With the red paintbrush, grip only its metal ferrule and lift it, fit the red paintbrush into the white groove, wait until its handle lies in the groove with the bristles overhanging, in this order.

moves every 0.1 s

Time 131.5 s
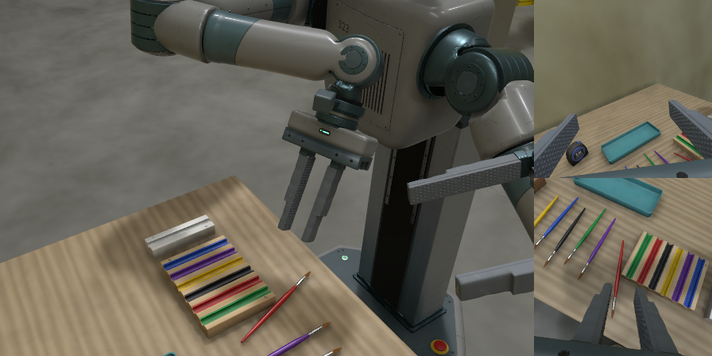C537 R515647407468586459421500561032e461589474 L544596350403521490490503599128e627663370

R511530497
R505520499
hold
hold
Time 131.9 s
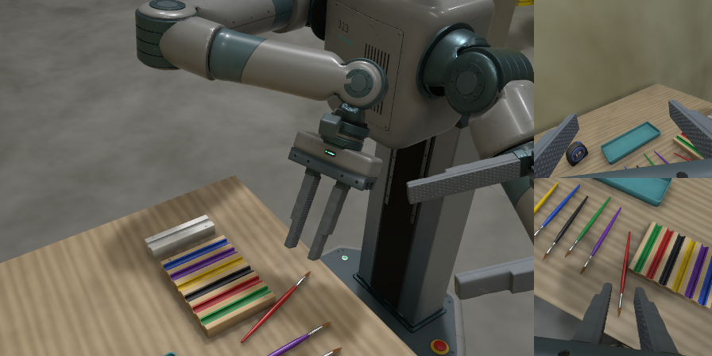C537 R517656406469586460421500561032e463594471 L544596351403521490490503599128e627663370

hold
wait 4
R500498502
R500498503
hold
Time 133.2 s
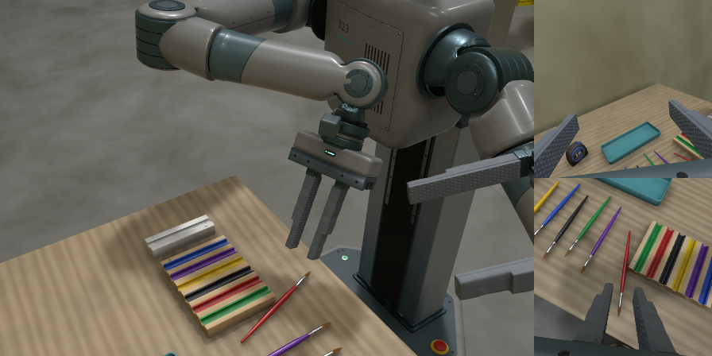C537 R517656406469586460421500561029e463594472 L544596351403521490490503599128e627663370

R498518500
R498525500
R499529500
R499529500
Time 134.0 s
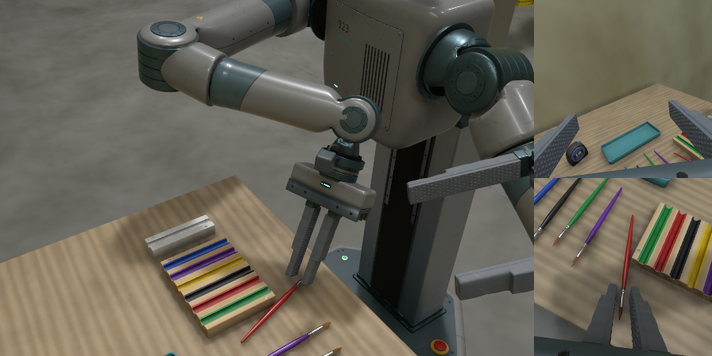C537 R517670405469586460421500561019e463603471 L544596351403521490490503599128e627663370

R500505501500500500500
hold
hold
hold
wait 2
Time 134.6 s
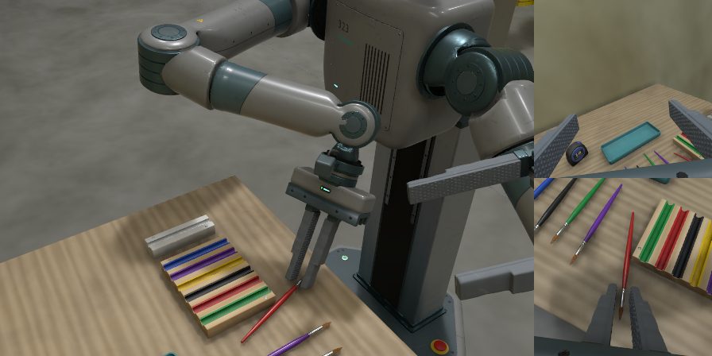C537 R517672405469586460421500561019e463604471 L544596351403521490490503599128e627663370

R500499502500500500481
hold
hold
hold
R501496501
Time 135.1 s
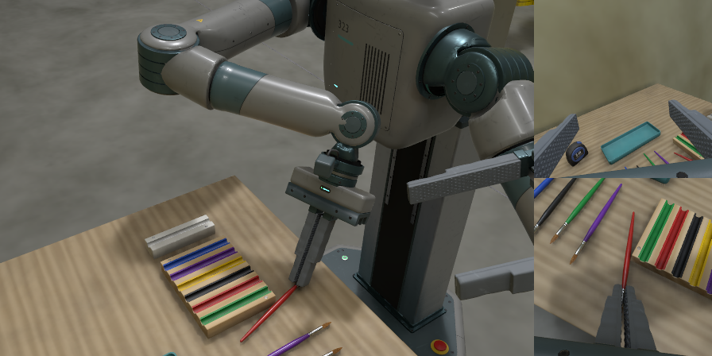C537 R517672405469586460421500561005e463604471 L544596351403521490490503599128e627663370

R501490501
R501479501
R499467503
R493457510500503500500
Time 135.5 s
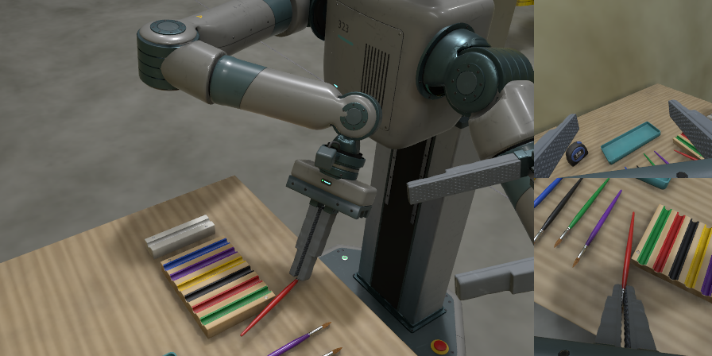C537 R517667405469586460421500561005e463602471 L544596351403521490490503599128e627663370

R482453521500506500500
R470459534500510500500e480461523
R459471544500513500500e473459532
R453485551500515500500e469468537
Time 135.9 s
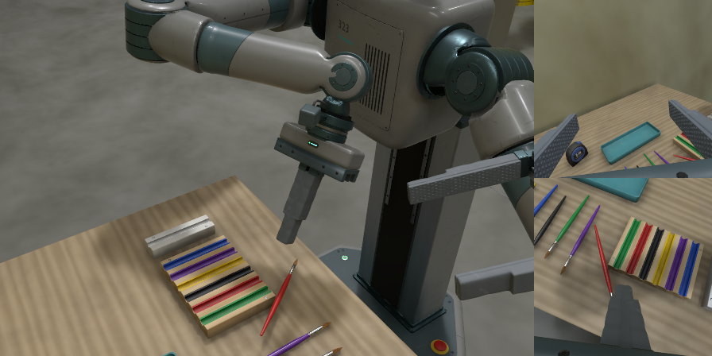C537 R509654413466586462427500568000e457591477 L544596351403521490490503599128e626663370

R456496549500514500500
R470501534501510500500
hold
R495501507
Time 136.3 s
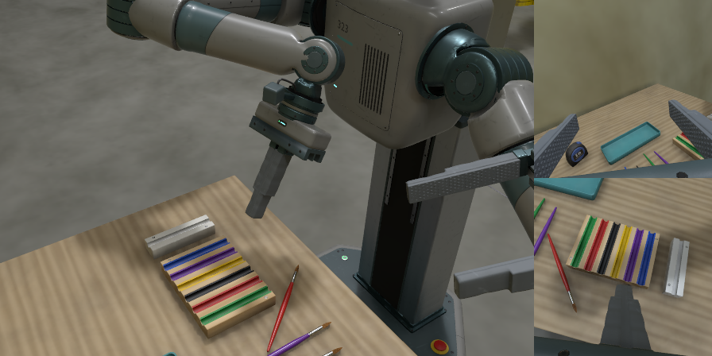C537 R498654425462586467435501576000e449587486 L544596351403521490490504599128e627663370

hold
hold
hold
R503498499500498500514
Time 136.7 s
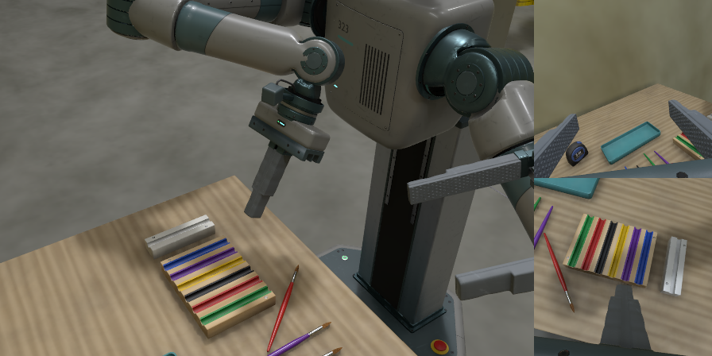C537 R498654426462586468436500577000e449587486 L544596351403521490490503599128e627663370

R506497495500496500516
R511496489500492500500
R514496485500488500513
R518497482499483500500
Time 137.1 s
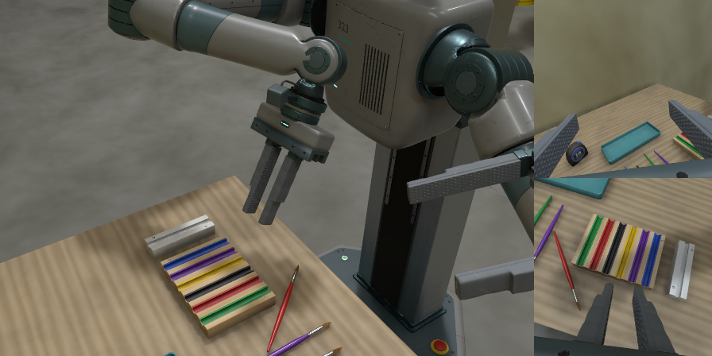C537 R500653423464587465431500572029e450587485 L544596351403521490490503599128e627663370

R520499480499479500503
R521501479499477500500
R521503478500476500500
R520504479500477500500
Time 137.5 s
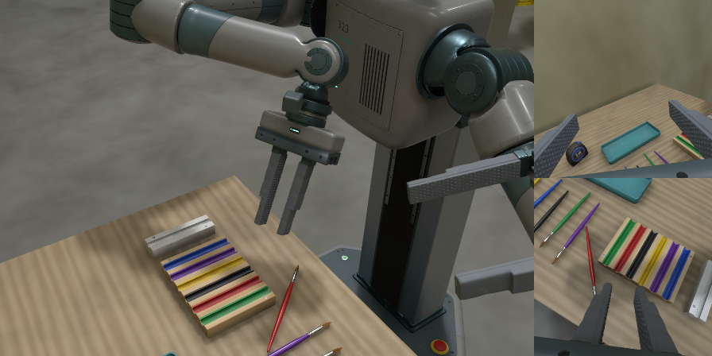C537 R506653416473586458416500554032e450588484 L544596351403521490490503599128e627663370

R519505481499479500500
R518506483499482500500
R516506486499485500500
R513506489499489500500
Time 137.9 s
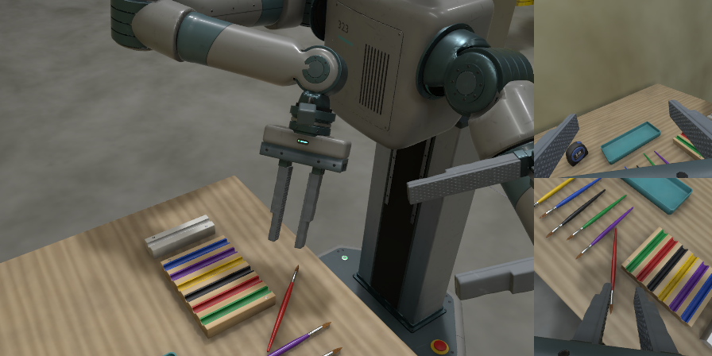C537 R512656410482586453406500535032e451591483 L544596351403521490490503599128e627663370

R509505492500492500500
R505503496
hold
hold
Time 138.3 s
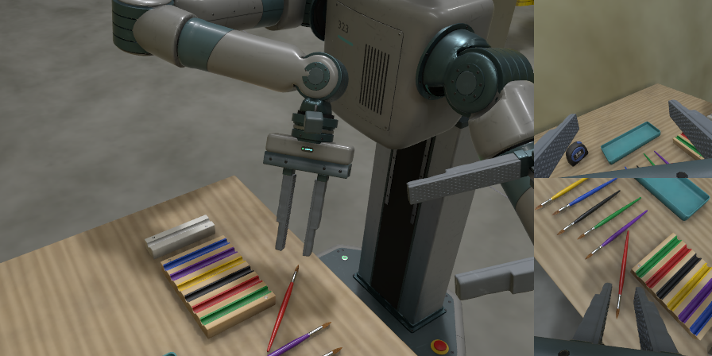C537 R514657407485586452404499529032e451592482 L544596351403521490490503599128e627663370

hold
R501505501499500500496
R501513501500500500488
R502523501e500514497
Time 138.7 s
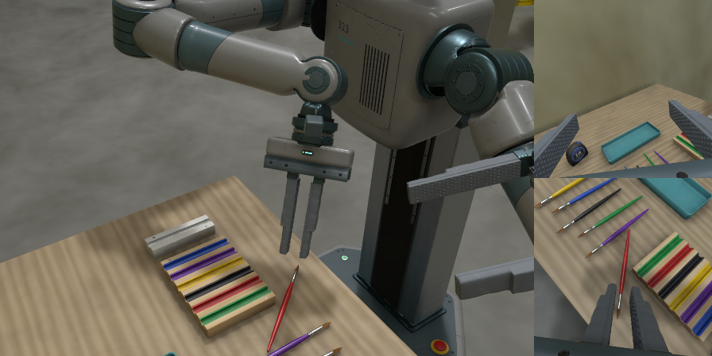C537 R515659407485586452404500529020e451594482 L544596351403521490490503599128e627663370

R501530501e501519496
R501531502e500520497
R501528502e499520498
R501522502e500516498
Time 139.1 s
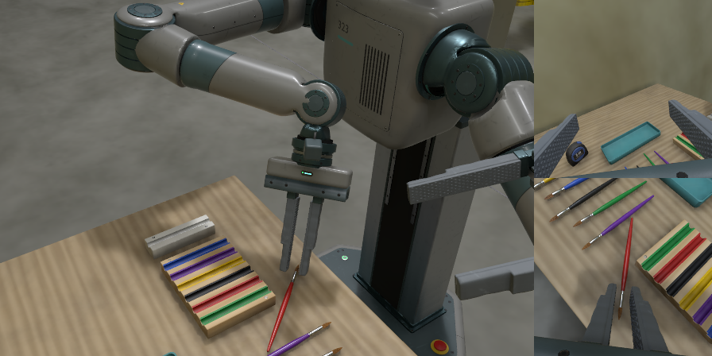C537 R515669407485587452404500528020e451599481 L544596351403521490490503599128e627663370

R501515501e501511498
R500508501499500500500
hold
hold
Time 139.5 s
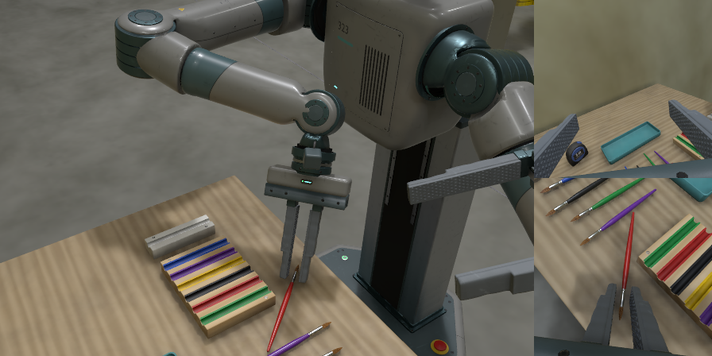C537 R515672407485586452404500529020e451602481 L544596351403521490490503599128e627663369

hold
R501499501500500500480
hold
hold
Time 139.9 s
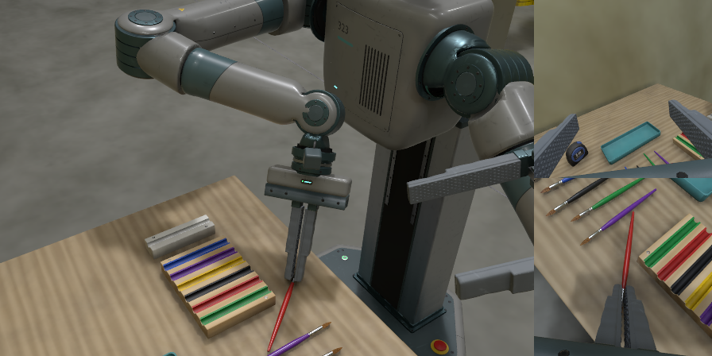C537 R515672407485586452404500529005e451602481 L544596351403521490490503599128e627663369

hold
R500498502
R500493502
R500486502
R498474503500501500500
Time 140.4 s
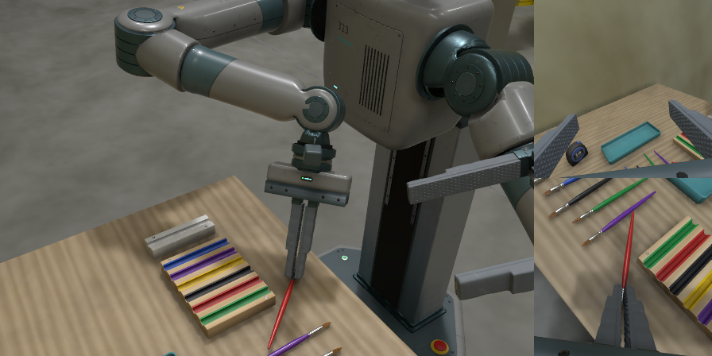C537 R515670407486586452404500528005e451601481 L544596351403521490490503599128e627663369

R495463506500503500500
R488456513500509500500
R480455522500516500500e495467511
R473464529500521500500e492471514
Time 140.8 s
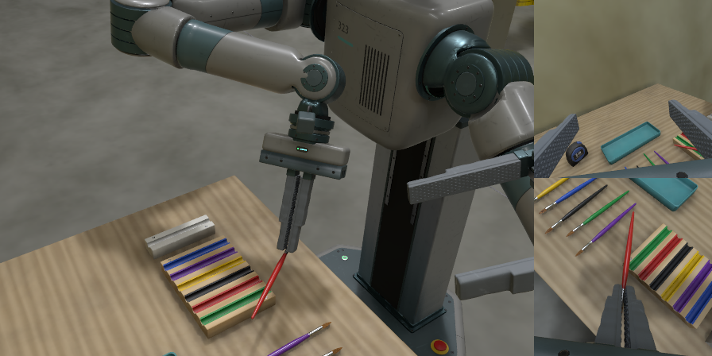C537 R511657411481586453408500538005e450593484 L544596351403521490490503599128e627663369

R469476535500523500500
R466488537500524500500
R465496538500524501500
R465502538501524501500
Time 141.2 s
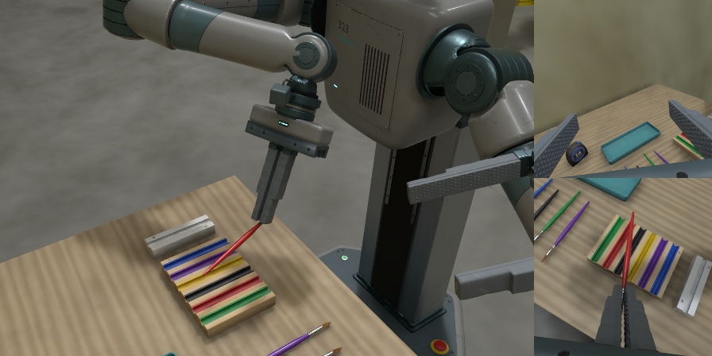C537 R502653421471586458418501558005e446588489 L544596351403521490490503599128e627663370

R465506538501524501500
R465510539501524500500e486504517
R465513540500523500500e488495519
R468515538500518500500e488488522
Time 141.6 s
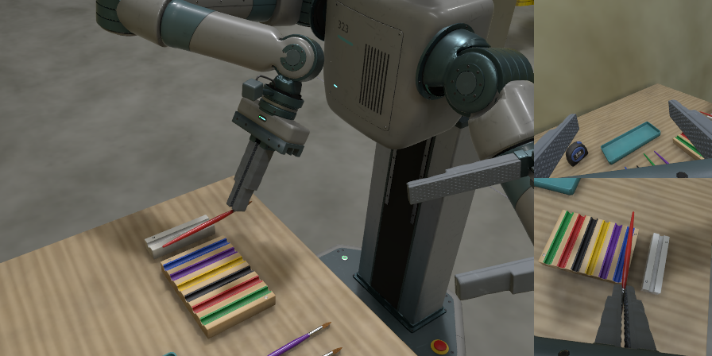C537 R489657434461586469438500579005e442588494 L544596351403521490490503599128e627663370

R472516533500513500500e489491521
R479515525
R486512517
R493508509
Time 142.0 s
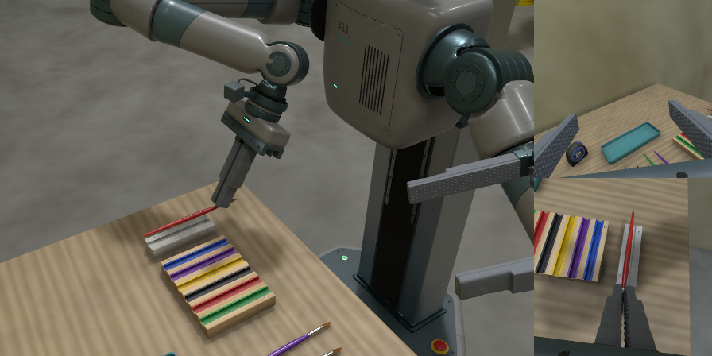C537 R482661442458586472445500583005e438587501 L544596351403521490490503599128e627663370

R497504505
hold
hold
hold
R500503501
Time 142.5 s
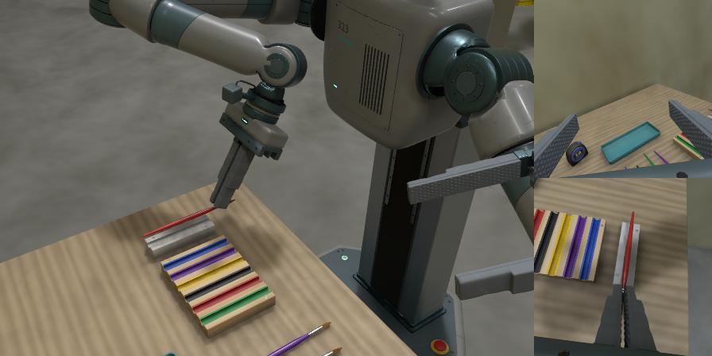C537 R482662442458586472445500584005e438587502 L544596351403521490490503599128e627663370

R500506501
R500510501
R500512501
R500512502
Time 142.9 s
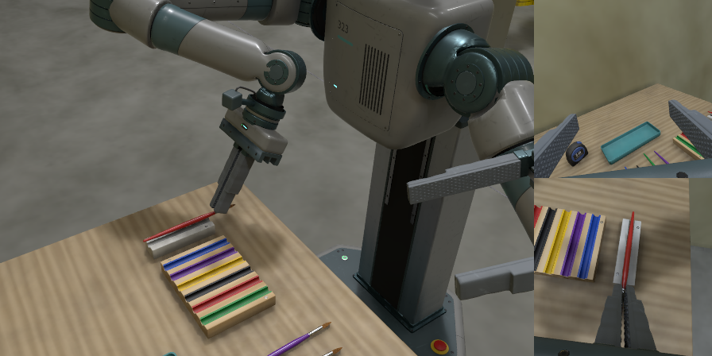C537 R482665442458587472445500584005e437590501 L544596351403521490490503599128e627663370

R500511502
R500508502
R500505501
hold
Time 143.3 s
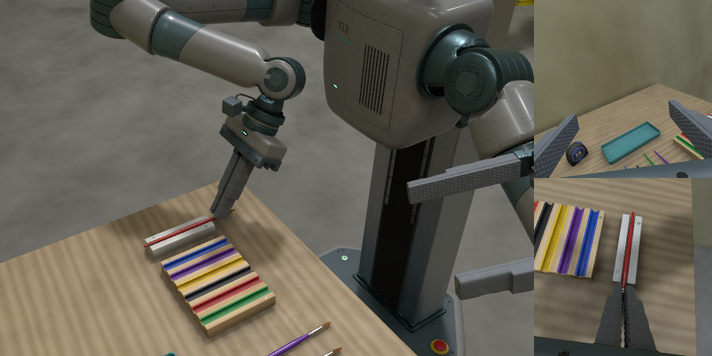C537 R482668442458586472445500584005e437592501 L544596351403521490490503599128e627663370

hold
hold
R501500501500500500519
hold
hold
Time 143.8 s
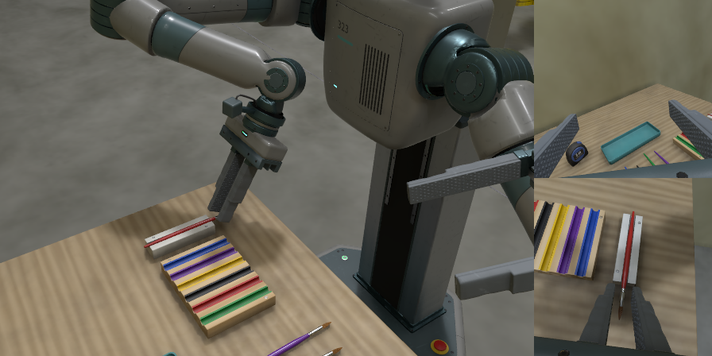C537 R482668442458586472445500584024e437592501 L544596351403521490490503599128e627663370

hold
R500498502
R501495502
R502489503
R504480504499500502500
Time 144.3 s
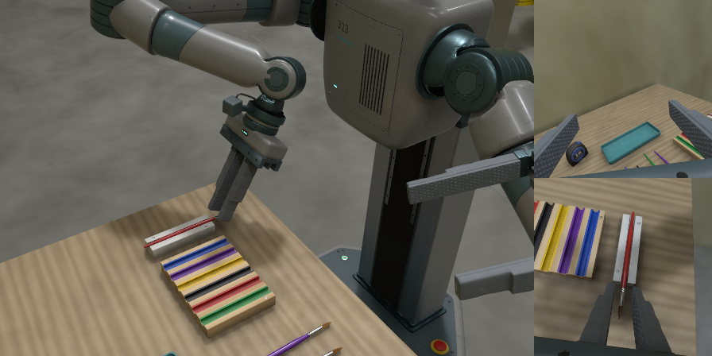C537 R482668442458586472445500584024e437592501 L544596351403521490490503599128e627663370

R505470505498500503520e505476499
R508459506497500505500e512460496
R509451507495500507514e520443496
R511450508495500508500e524441495
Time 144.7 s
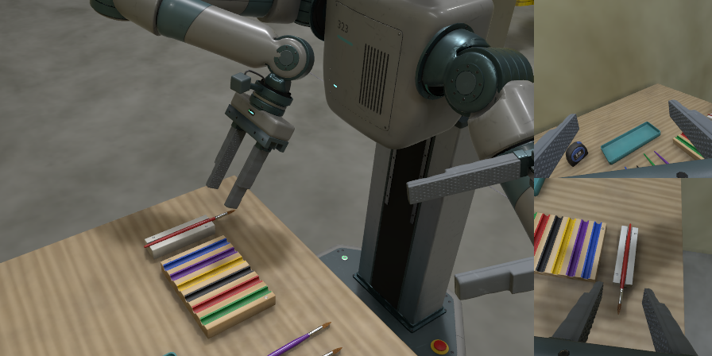C537 R484656444454584470445500584057e440581500 L544596351403521490490503599128e627663370

R511455508495500508503e522450496
R509466507
R506476505498500503500
R503486504
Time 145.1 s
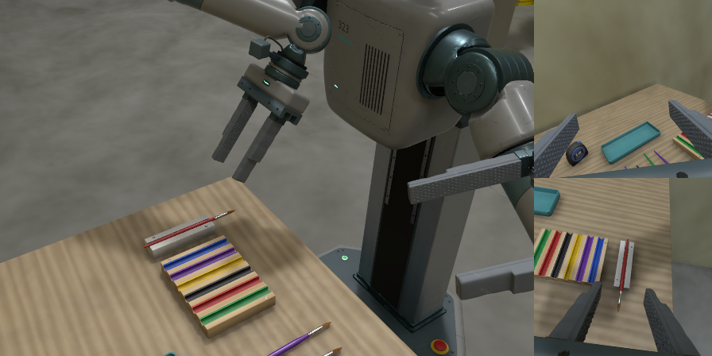C537 R487644445449579466445500583060e446568499 L544596351403521490490503599128e627663370

hold
R501496502
hold
hold
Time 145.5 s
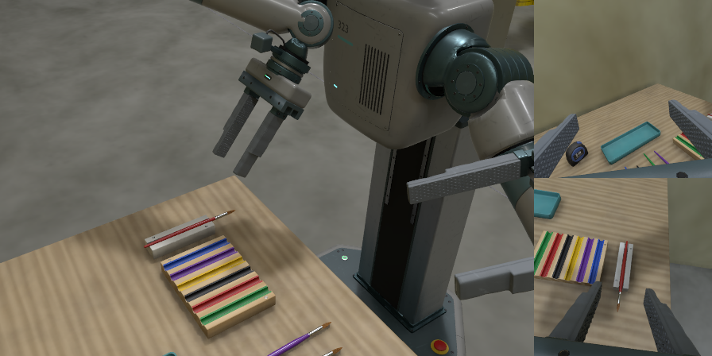C537 R487643446449579466445500583060e446566500 L544596351403521490490503599128e627663370

hold
hold
hold
hold
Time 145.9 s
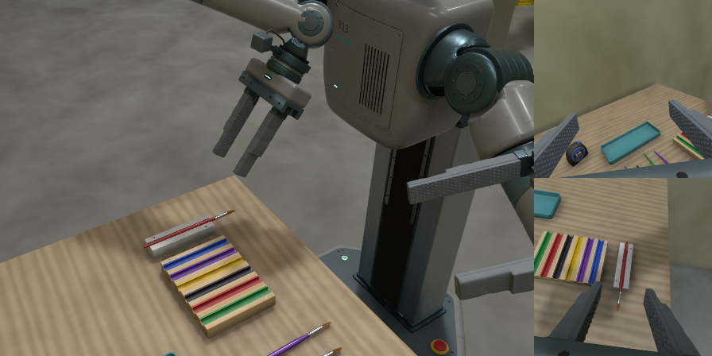C537 R487643446449579466445500583060e447566500 L544596351403521490490503599128e627663370

hold
hold
hold
hold
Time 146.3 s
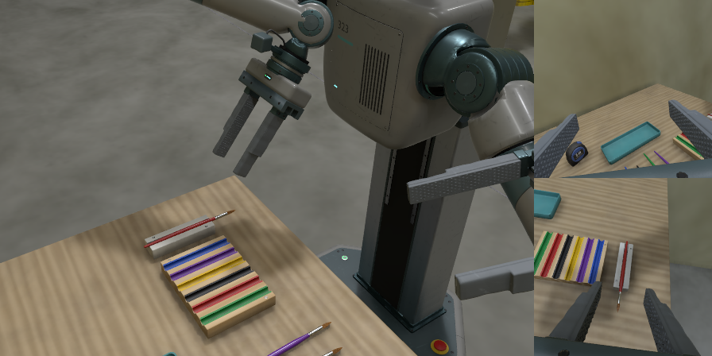C537 R487643446449579466445500583060e447566500 L544596351403521490490503599128e627663370

hold
hold
hold
hold
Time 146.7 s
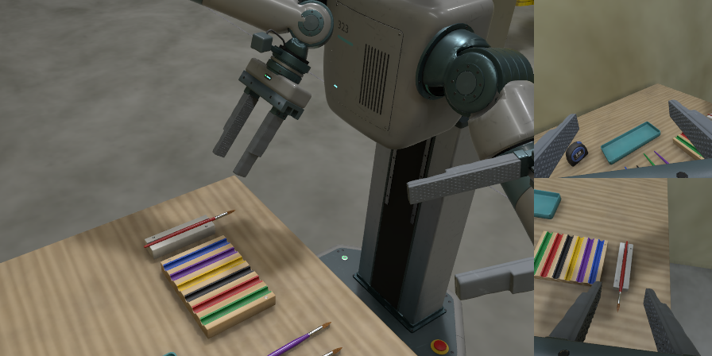C537 R487643446449579466445500583060e447566500 L544596351403521490490503599128e627663370

hold
hold
hold
hold
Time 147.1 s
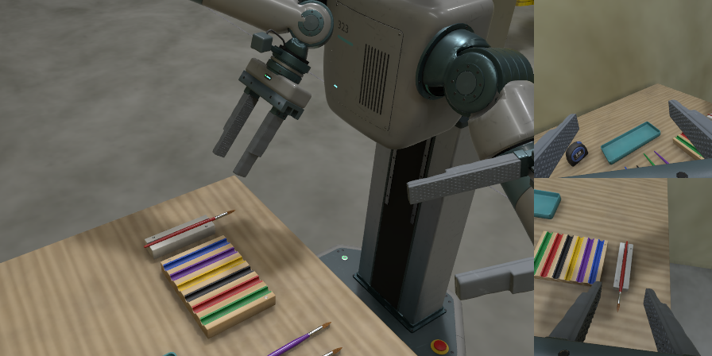C537 R487643446449579466445500583060e447566500 L544596351403521490490503599128e627663370

done
